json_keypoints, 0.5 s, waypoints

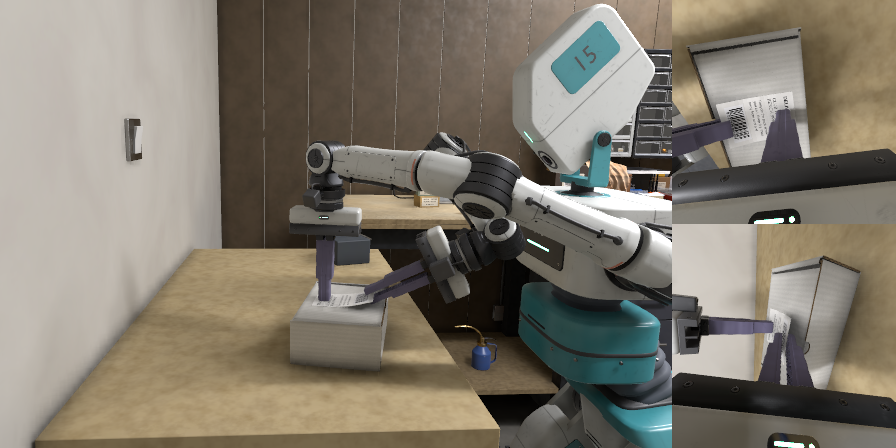R 481 56 100, 86 -22 -47, -46 8 -88, 8. L 572 37 93, 0 0 -100, 98 -19 0, 0. Base. Camera 603 1004 404, -5 -98 -18, -100 5 2
{"right": {"points": [378.0, 81.9, 155.9, 487.3, 54.5, 112.3, 474.3, 56.8, 87.3]}, "left": {"points": [571.7, 37.3, 213.0, 581.7, 35.3, 93.0, 562.0, 39.0, 93.0]}, "base": [0.0, 0.0, 0.000]}

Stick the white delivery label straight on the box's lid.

{"right": {"points": [360.1, 71.0, 179.8, 477.5, 42.0, 148.8, 443.5, 48.2, 89.9]}, "left": {"points": [571.8, 37.3, 209.3, 581.6, 35.3, 89.3, 562.0, 39.2, 89.3]}, "base": [-0.1, 0.0, 0.000]}
